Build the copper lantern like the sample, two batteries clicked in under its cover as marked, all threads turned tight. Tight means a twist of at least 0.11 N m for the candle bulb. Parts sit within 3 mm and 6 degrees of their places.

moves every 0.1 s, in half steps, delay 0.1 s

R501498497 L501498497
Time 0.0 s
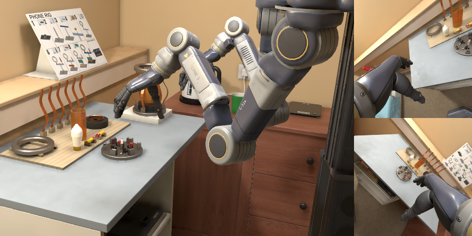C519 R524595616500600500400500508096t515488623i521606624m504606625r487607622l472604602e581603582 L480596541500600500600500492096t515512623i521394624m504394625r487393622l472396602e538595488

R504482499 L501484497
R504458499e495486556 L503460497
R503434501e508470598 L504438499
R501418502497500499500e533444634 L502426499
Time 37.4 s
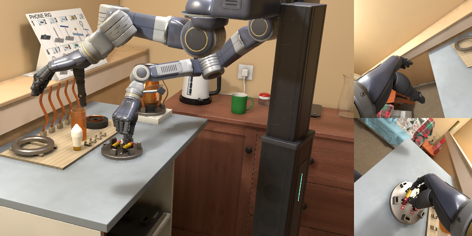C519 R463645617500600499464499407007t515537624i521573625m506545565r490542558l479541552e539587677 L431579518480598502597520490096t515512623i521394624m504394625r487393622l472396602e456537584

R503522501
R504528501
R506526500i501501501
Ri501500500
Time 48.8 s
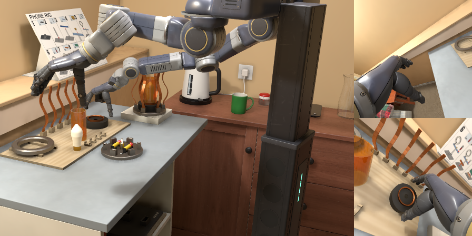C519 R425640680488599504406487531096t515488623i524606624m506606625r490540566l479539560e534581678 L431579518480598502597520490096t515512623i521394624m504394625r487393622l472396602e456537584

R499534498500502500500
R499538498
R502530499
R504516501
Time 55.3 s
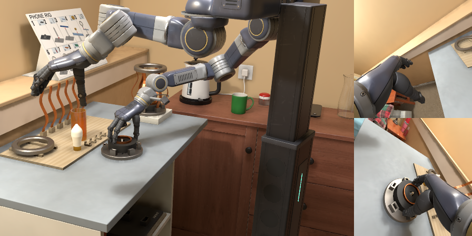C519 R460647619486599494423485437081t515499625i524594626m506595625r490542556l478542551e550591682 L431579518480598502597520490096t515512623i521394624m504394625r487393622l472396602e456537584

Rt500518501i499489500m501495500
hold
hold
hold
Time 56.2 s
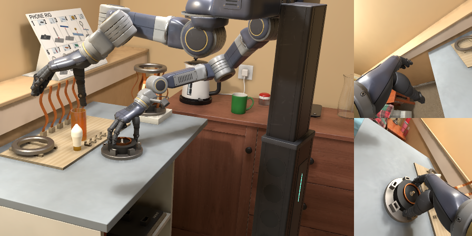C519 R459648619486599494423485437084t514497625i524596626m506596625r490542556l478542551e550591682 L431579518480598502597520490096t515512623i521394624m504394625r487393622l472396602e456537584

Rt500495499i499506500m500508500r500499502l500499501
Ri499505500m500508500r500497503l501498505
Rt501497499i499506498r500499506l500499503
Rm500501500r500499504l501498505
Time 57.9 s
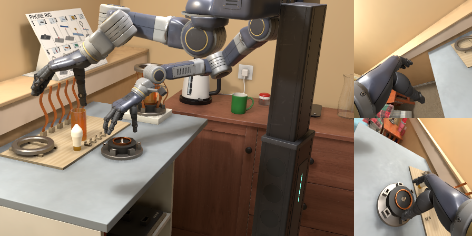C519 R455636618486599495421486441096t515490624i523603625m507603625r490540566l479539559e545587682 L431579518480598502597520490096t515512623i521394624m504394625r487393622l472396602e456537584

R395450479503528489500e399442442
R398464489503532489500e411446432
R409482498501534491500e429456428
R426500505502530493500e446466429
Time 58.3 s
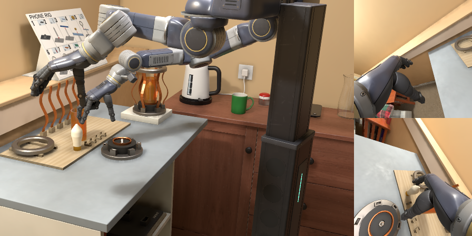C519 R433626613495600499409495458096t515490624i523603625m507603625r490540566l479539559e524575670 L430579518480598502597520490096t515512623i521394624m504394625r487393622l472396602e456537584

R446512507501524496500
R460514507501520497500
R473514507502514499500
R482508504501508502500
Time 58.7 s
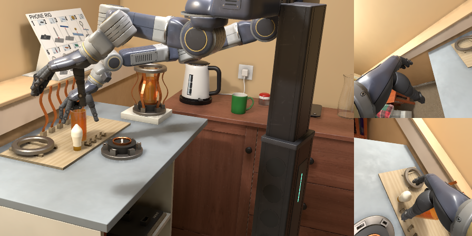C519 R420627614500600500403500476096t515490624i523603625m507603625r490540566l479539559e515569656 L431579518480598502597520490096t515512623i521394624m504394625r487393622l472396602e456537584

hold
hold
hold
hold
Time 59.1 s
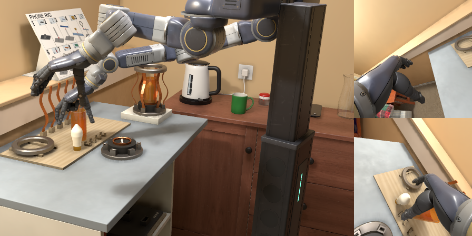C519 R417629614500600500402500480096t515490624i523603625m507603625r490540566l479539559e514568653 L431579518480598502597520490096t515512623i521394624m504394625r487393622l472396602e456537584

hold
hold
R504514501t500507501i500497500m500495500
R504528501i500497500
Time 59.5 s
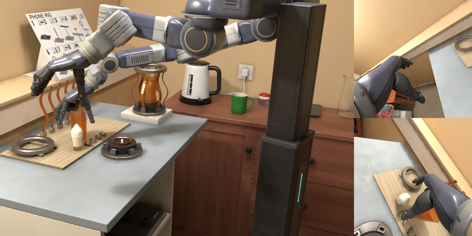C519 R417629614499600500402499480096t515490624i523602625m507603625r490540566l479539559e514569653 L431579518480598502597520490096t515512623i521394624m504394625r487393622l472396602e456537584

R504536501499502498500i500498500m500495500
R504536499t500504500i501502499m500495500
R506532498m500495500
R504524501t500503500i501506498m500495500
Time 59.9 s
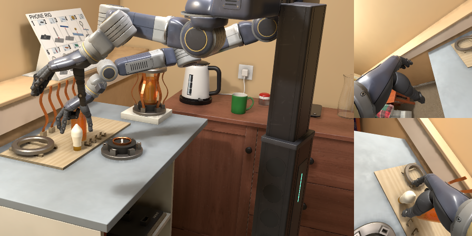C519 R417637614501600500402501481082t515498625i523595627m506596625r490540566l479539559e514571649 L431579518480598502597520490096t515512623i521394624m504394625r487393622l472396602e456537584

R504512501t499503500i500509498m500495500
Rt499503500m500495500
Rt500503500m500495500
Rt500503500m500495500
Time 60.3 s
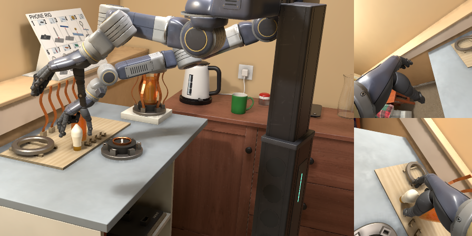C519 R417640614501600500402500481079t515502625i523601626m506590625r490540566l479539559e514572648 L431579518480598502597520490096t515512623i521394624m504394625r487393622l472396602e456537584

Rt500503500m500495500
Rt500503500m500495500
Rt500503500m500495500
Rt500503500m500495500
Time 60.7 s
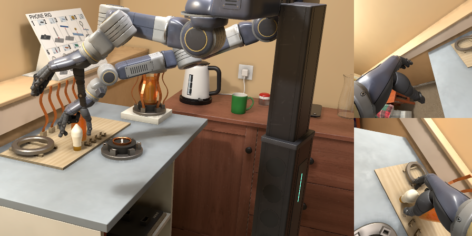C519 R417640614500600500402500481073t515505625i523602626m506584625r490540566l479539559e514572648 L431579518480598502597520490096t515512623i521394624m504394625r487393622l472396602e456537584

Rt500503500m500495500
Rt500503500m500495500
Rm500495500
Rt500503500m500495500
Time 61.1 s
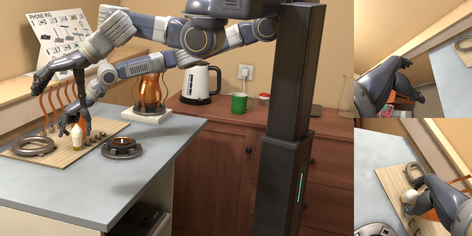C519 R417640614500600500402500481066t515509625i523602626m506577625r490540566l479539559e514572648 L431579518480598502597520490096t515512623i521394624m504394625r487393622l472396602e456537584

Rm500495500
Rt500503500m500495500
Rt500503500m500495500
Rm500495500
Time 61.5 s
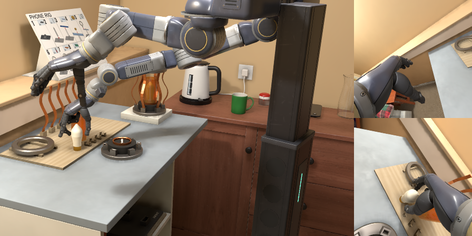C519 R417640614500600500402500481060t515512625i523602625m506571625r490540566l479539559e514572648 L431579518480598502597520490096t515512623i521394624m504394625r487393622l472396602e456537584

Rt500503500m500495500
Rt500503500m500495500
Rt500503500m500494500
Rt500503500m500494500
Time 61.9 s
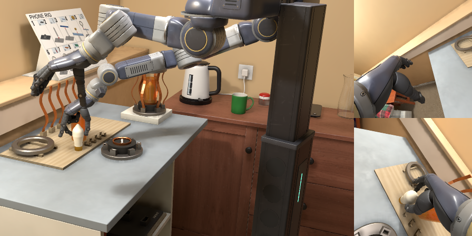C519 R417640614500600500402500481054t515515625i523602625m506565626r490540566l479539559e514572648 L431579518480598502597520490096t515512623i521394624m504394625r487393622l472396602e456537584

Rt500501499i500501500m500498499
Rt500508499i500497501m500497498r500500498l500500499
Rt500509499l500500498
Rt500502500i500499500m500498500r500500499l500500499
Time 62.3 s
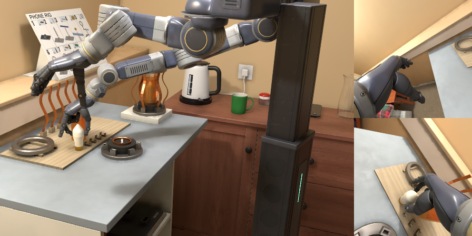C519 R417640614500600500402500481052t515516624i523601626m506564626r490540565l479539559e514572648 L431579518480598502597520490096t515512623i521394624m504394625r487393622l472396602e456537584

Rt500497500i500503499m500500501r500500501l500500501
Rt500495500i500505498m500501500
Rt500495500m500503500
Ri500504499
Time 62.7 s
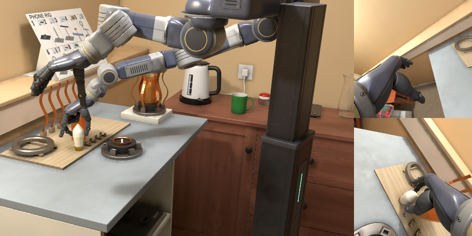C519 R417640614500600500402500481055t515513624i523600626m506565626r490540565l478539559e514572648 L431579518480598502597520490096t515512623i521394624m504394625r487393622l472396602e456537584

Rt500496500m500508500r500500501
Ri500502499m500515499
Ri500498500m500518499
Rt500498500i500496500
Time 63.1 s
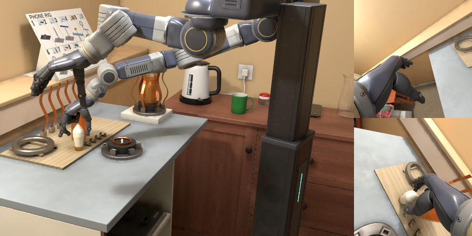C519 R417640614500600500402500481066t515509624i523601626m507577626r490540566l478539559e514572648 L431579518480598502597520490096t515512623i521394624m504394625r487393622l472396602e456537584

Ri501497499
Ri501501498
Ri501497498
Ri500495499
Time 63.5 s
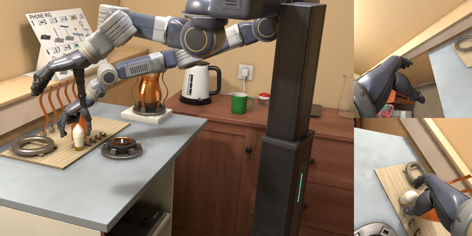C519 R417640614500600500402500481069t515507624i524596626m507587625r490540566l478539559e514572648 L431579518480598502597520490096t515512623i521394624m504394625r487393622l472396602e456537584

Ri500493500
R504496501i500493500
R504484501
R503468501
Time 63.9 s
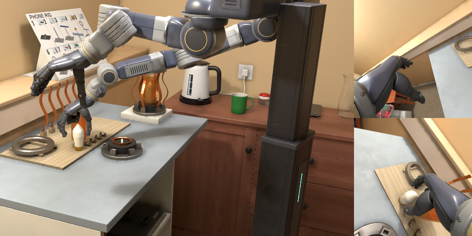C519 R417640614501600500402501481065t515507624i524588625m507587625r490540566l478539559e514572648 L431579518480598502597520490096t515512623i521394624m504394625r487393622l472396602e456537584

R504462501
R504462501501498502500
R504464501
R504468499
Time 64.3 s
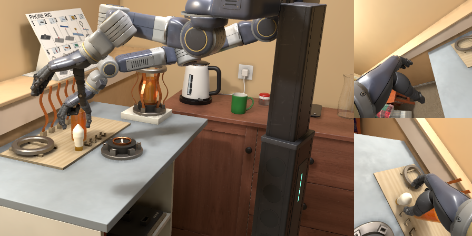C519 R417632614500600500402500480065t515507624i524586625m507587625r490540566l478539559e514571651 L431579518480598502597520490096t515512623i521394624m504394625r487393622l472396602e456537584

R504480501
hold
hold
hold
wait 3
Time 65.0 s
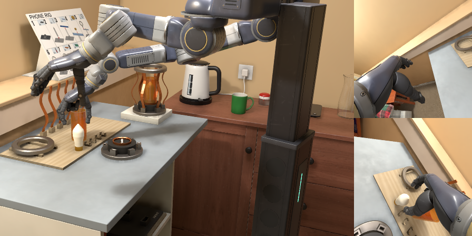C519 R417629614500600500402500480065t515507624i524586625m507587625r490540566l478539559e514569653 L431579518480598502597520490096t515512623i521394624m504394625r487393622l472396602e456537584

R506498498
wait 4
R503498501
hold
R504498501
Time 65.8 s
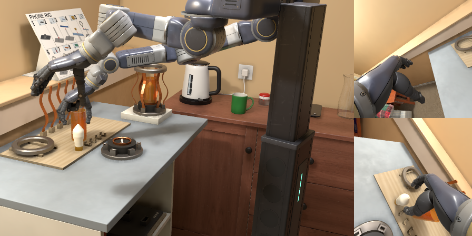C519 R417629614500600500402500480065t515507624i524586625m507587625r490540566l478539559e514569653 L431579518480598502597520490096t515512623i521394624m504394625r487393622l472396602e456537584

hold
hold
hold
R506512500t500505500i500495500m500495500e499498498
R510526499
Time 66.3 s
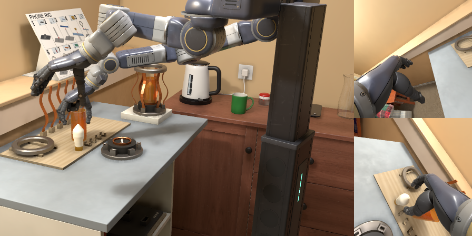C519 R417629614500600500402500480064t515507624i524586625m507587625r490540566l478539559e514569653 L431579518480598502597520490096t515512623i521394624m504394625r487393622l472396602e456537584

R508534499i500495500m500495500
R508538499t500504500i500495500m500495500
R506534500t500504500i500495500m500495500
R504524501t500504500i500495500m500495500
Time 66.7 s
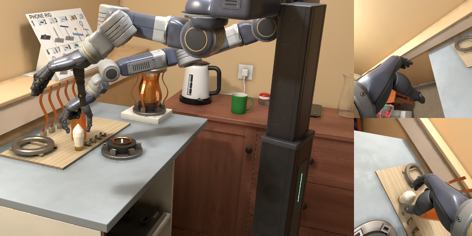C519 R418637614500600500402500480052t515513624i524579625m506580625r490540566l478539559e515572652 L431579518480598502597520490096t515512623i521394624m504394625r487393622l472396602e456537584

R504512499500500500500t499504500i500495500m500495500
Rt499504500i500495500m500495500
R504498501t500504500i500495500m500495500
Rt500504500i500495500m500495500
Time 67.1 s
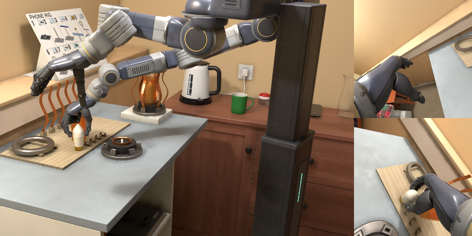C519 R418640613500600500402500480041t515518624i524573625m506573625r490540566l478539559e515573650 L431579518480598502597520490096t515512623i521394624m504394625r487393622l472396602e456537584

Rt500504500i500495500m500495500
Rt500505500i500495500m500495500
Rt500502500i500499500m500499500
Rt501508499i499498500m500498499r500500499l500500499
Rt501514497i499495499m500495498r500500497l500500497
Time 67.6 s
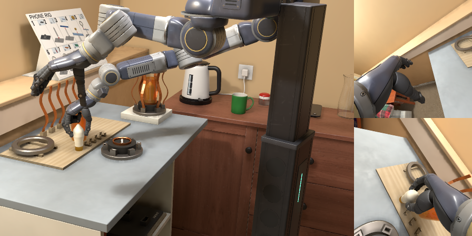C519 R418640614500600500402500480035t515519625i524569626m506569626r490540566l478539559e515573650 L431579518480598502597520490096t515512623i521394624m504394625r487393622l472396602e456537584

Rt501517496i499493498m500493497l501500497
R504496501r500500497
R504488501t501517496i499490497m499491497r500500497l501501498
R504478501i499490498l501500498
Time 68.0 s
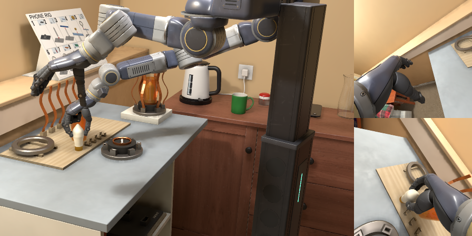C519 R418640614500600500402500480033t515522624i524569625m507569625r490540563l479540557e515573650 L431579518480598502597520490096t515512623i521394624m504394625r487393622l472396602e456537584

R503474501r500500497l500500498
R504476499500500500500i499491498r500500497l500500498
hold
R504494501r500501498l500501498
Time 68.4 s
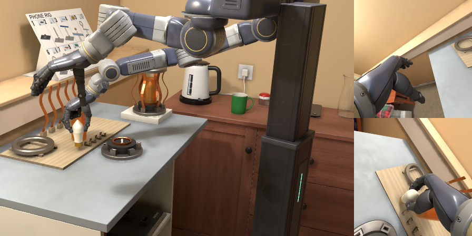C519 R418635614500600500402500480032t515522624i524569626m506569625r490540560l479540554e515572652 L431579518480598502597520490096t515512623i521394624m504394625r487393622l472396602e456537584

hold
hold
R518488505500486500500r500501498l500501499
R534480508498468501500
R550474511498454501500
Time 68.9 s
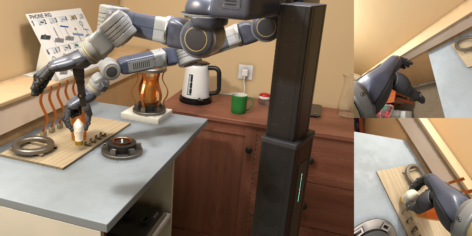C519 R420634614500600500403500476032t515522624i524569626m506569625r490541557l478541552e515572654 L430579518480598502597520490096t515512623i521394624m504394625r487393622l472396602e456537584

R561470514497444499500r499502499e528510554
R565472513497438499500e525506546
R565476506498434501500e519506532
R565478498500434500500
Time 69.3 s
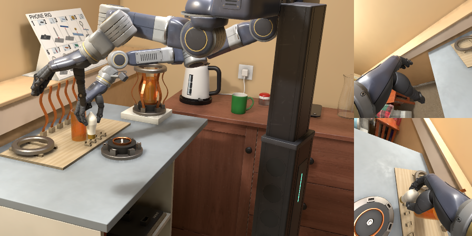C519 R431629617500600499420500440032t515522624i524569626m506569625r490543556l478542551e522575666 L431579518480598502597520490096t515512623i521394624m504394625r487393622l472396602e456537584

R561480495500436500500
R557484494500436500500
R551488496500436500500
R546492498499436498500
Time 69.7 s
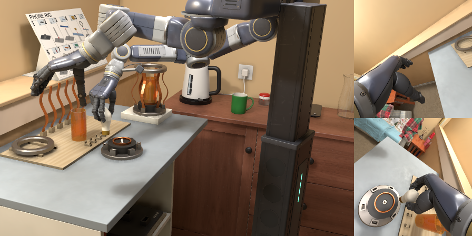C519 R444625616500600500459500409032t515522624i524569626m506569625r490543556l478542551e524576670 L431579518480598502597520490096t515512623i521394624m504394625r487393622l472396602e456537584

R540494502499436498500
R536496501499436498500e470470472
R532500502499436498500
R528504503499444498500
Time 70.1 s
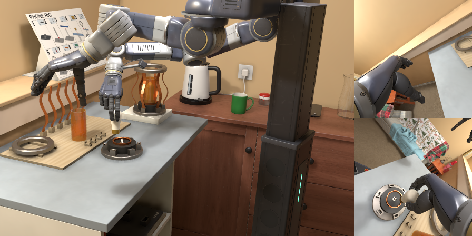C519 R453624616501600499507499400032t515522624i524569626m506569625r490543556l478542551e520572666 L431579518480598502597520490096t515512623i521394624m504394625r487393622l472396602e456537584

R526510502499454498500
R518514503500470500500
R511516503500484500500
R507512502
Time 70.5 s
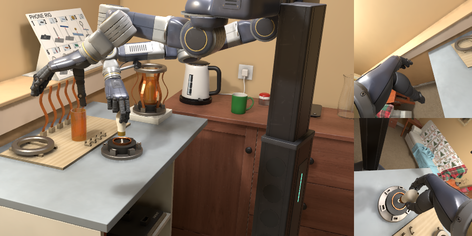C519 R457626617502600499540499409032t515522624i524569626m506569625r490543556l478542551e516569659 L431579518480598502597520490096t515512623i521394624m504394625r487393622l472396602e456537584

hold
hold
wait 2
R504506501503500501500
R503514501
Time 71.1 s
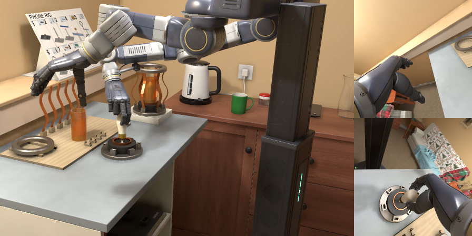C519 R458628617502600499543498410032t515522624i524569626m506569625r490543556l478542551e515569657 L431579518480598502597520490096t515512623i521394624m504394625r487393622l472396602e456537584

R503518501
R504514501
R504508501
hold
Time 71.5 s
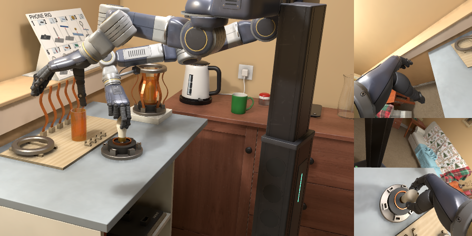C519 R457631617502600500543500410032t515522624i524569626m506569625r490543556l478542551e515570656 L431579518480598502597520490096t515512623i521394624m504394625r487393622l472396602e456537584

hold
R503500501500522500500
R503500501500548500500
R503500503501574502500e558544576
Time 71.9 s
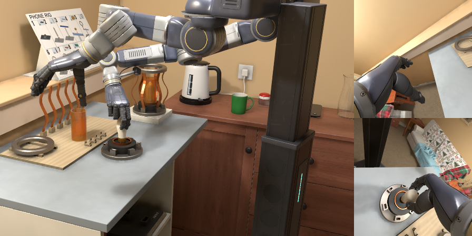C519 R457632617502600500537500407032t515522624i524569625m506569625r490543556l478542551e516571658 L431579518480598502597520490096t515512623i521394624m504394625r487393622l472396602e456537584

R503502503501594502500
R503502503500602500500i498490498
R503502503500600500500
R503502503500596500500e564552517
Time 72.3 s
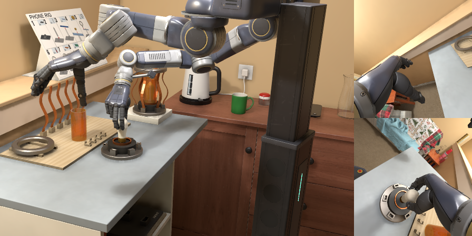C519 R457632617501600500472500404032t514522624i524569626m506569625r490543556l478542551e531582674 L431579518480598502597520490096t515512623i521394624m504394625r487393622l472396602e456537584

R503500503501594502500
R503500503501592502500
R503500501501592502500
R503500503500594500500
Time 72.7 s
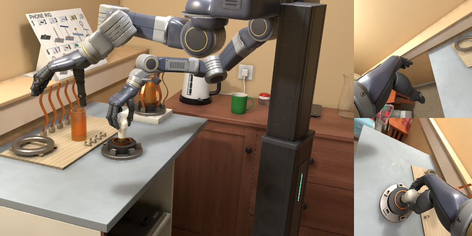C519 R457632617500600499416499446032t514522624i523569626m506569625r490543556l478542551e543592675 L431579518480598502597520490096t515512623i521394624m504394625r487393622l472396602e456537584

R503500503500600500500
R503500503502604499500
R503500503502604499500e456502436
R503500503500604500500
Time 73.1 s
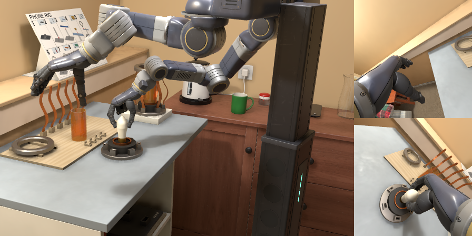C519 R457631618499600499402499518032t515522624i524569626m506569625r490543556l478542551e542599664 L431579518480598502597520490096t515512623i521394624m504394625r487393622l472396602e456537584

R503500503501606502500
R503500503503606501500e437470422
R503500503500604500500
R503500503500604500500m501493498
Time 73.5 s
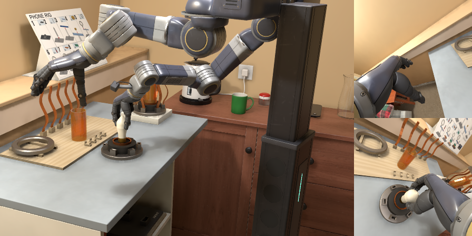C519 R457632618498600500445499583032t515521624i523568626m506568625r490543556l478542551e530595648 L431579518480598502597520490096t515512623i521394624m504394625r487393622l472396602e456537584

R503500503500604500500
R504500501500596500500
R504500501500576500500
R504500501500550500500
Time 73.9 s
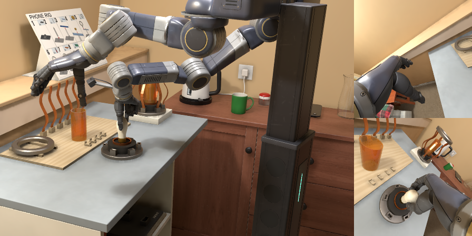C519 R457632618499600502519499598032t514521624i523568626m507568625r490543556l478542551e520585630 L431579518480598502597520490096t515512623i521394624m504394625r487393622l472396602e456537584

R504500501500524500500
hold
hold
hold
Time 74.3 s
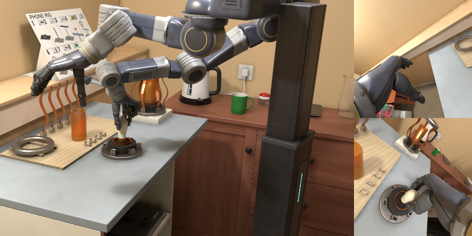C519 R458632618499600502541499591032t514521624i524568626m507568625r490543556l478542551e517579625 L431579518480598502597520490096t515512623i521394624m504394625r487393622l472396602e456537584

Rt503515497i499492497m499494498
Rt501506499i500497499m500497499
Rt500499500i500501500m500501500
Rt500498500i500502500m500502500
Rt500497500i499503500m500503500
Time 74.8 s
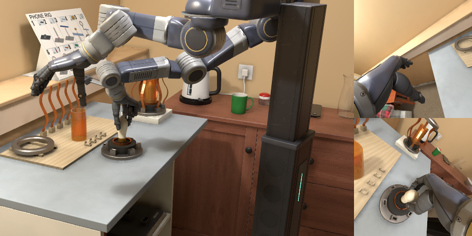C519 R458632618499600502541499591035t514519624i524569626m507569625r490543556l478542551e517579625 L431579518480598502597520490096t515512623i521394624m504394625r487393622l472396602e456537584

Rt500496500i500504500m500504500
Rt500495500i500508500m500507500r500499504l500498502
Rt501498500i500506500l501498503
Rt501500500r500498507l501498506
